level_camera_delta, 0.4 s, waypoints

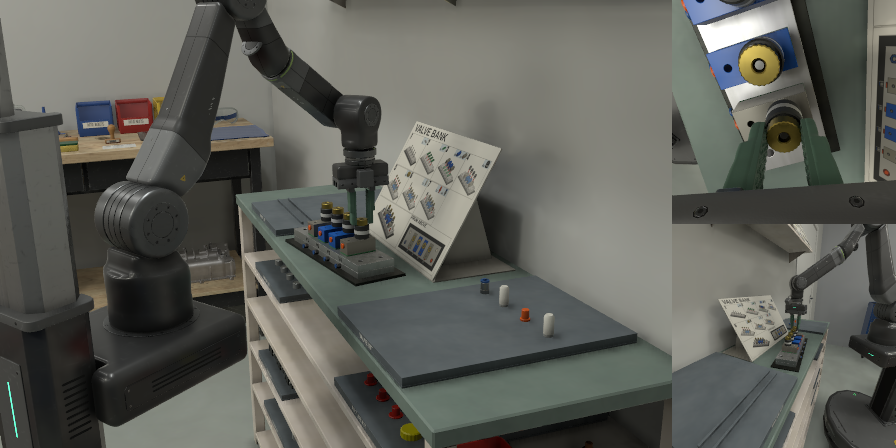R 42 437 1552, 0 100 0, 96 0 26, 25. Base. Camera 548, -1 28 96, 100 3 0

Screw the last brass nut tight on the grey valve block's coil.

R500501500500500500511 B500500500
